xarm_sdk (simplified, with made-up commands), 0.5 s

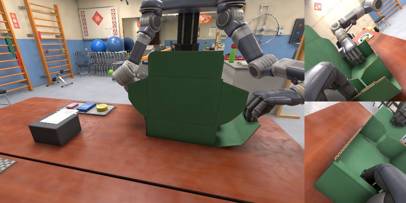R 474 -100 732, 0 2 -100, -1 100 2, 43, tips 15 18 124, 20 76 125, 4 75 125, -12 76 122, -28 78 110. L 491 243 804, -2 -42 -91, 4 91 -42, 0, tips 14 -40 124, 17 -52 124, 4 -53 125, -13 -53 122, -29 -53 110. Base. Camera 1011 24 1052, -90 -22 -38, -24 97 -2
right.set_servo_cartesian([474.4, -99.5, 731.7, 178.9, 0.0, -179.1])
right.set_gripper_position(377)
right.move_thumb(15.3, 18.2, 124.1)
right.move_index(20.5, 76.2, 125.1)
right.move_middle(4.2, 75.5, 125.1)
right.move_ring(-12.2, 76.2, 121.7)
right.move_little(-27.7, 77.6, 109.7)
left.set_servo_cartesian([491.4, 242.6, 804.0, -155.1, 0.2, 177.4])
left.set_gripper_position(0)
left.move_thumb(14.2, -40.4, 123.6)
left.move_index(16.7, -52.1, 124.1)
left.move_middle(3.5, -52.7, 125.0)
left.move_ring(-12.7, -52.8, 121.9)
left.move_little(-28.5, -52.8, 109.9)
base.move(0.0, 0.0, 0.0)

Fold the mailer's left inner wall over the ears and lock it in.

right.set_servo_cartesian([474.4, -100.7, 724.0, 180.1, -0.1, -179.3])
right.set_gripper_position(388)
right.move_thumb(15.4, 18.3, 124.1)
right.move_index(21.5, 76.3, 126.2)
right.move_middle(3.6, 78.2, 126.7)
right.move_ring(-12.1, 76.3, 121.7)
right.move_little(-27.9, 77.5, 109.6)
left.set_servo_cartesian([490.2, 183.1, 849.0, -164.9, 0.1, 177.7])
left.set_gripper_position(5)
left.move_thumb(18.9, -71.4, 107.1)
left.move_index(19.9, -36.0, 116.8)
left.move_middle(4.4, -43.4, 119.7)
left.move_ring(-11.6, -45.8, 118.9)
left.move_little(-27.1, -49.5, 108.5)
